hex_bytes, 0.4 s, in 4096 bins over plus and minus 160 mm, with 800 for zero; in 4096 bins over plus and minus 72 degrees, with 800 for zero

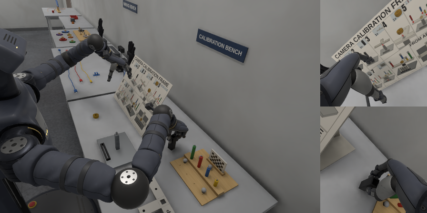R 110 625 675, 0 100 0, 74 0 67, 19, tips 15 25 124, 24 59 125, 6 60 125, -9 40 59, -21 39 53. L -182 481 973, 0 100 0, -87 0 -49, 96, tips 15 11 123, 23 -103 125, 6 -105 125, -10 -40 66, -21 -39 59. Base. Camera 683, 4 55 83, 100 -8 0

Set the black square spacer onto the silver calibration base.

8187DE7198008007ABF2F8008008008008008008008008007F48097FB8008008008148898877FE7FF8AC5D98027158058038CB8047FF8EB800800800800800800800800800800
